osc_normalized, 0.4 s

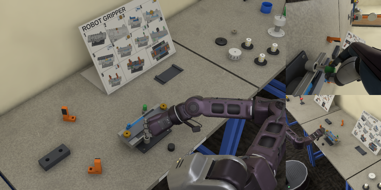R 472 -291 93, 71 -2 -71, 4 100 1, 3, tips 13 28 104, 13 50 105, 6 38 53, -8 34 48, -18 34 43. Base. Camera -63 313 1046, 49 -53 -70, -73 -68 0

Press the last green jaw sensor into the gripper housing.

[0.000, 0.002, -0.055, 0.004, -0.001, 0.000, 1.00, 0.000, 0.000, 0.000, 0.000, 0.000, 0.000, 0.000, 0.000, 0.000, 0.000, 0.000, 0.000, 0.000, 0.000, 0.000, 0.000, 0.000, 0.000]
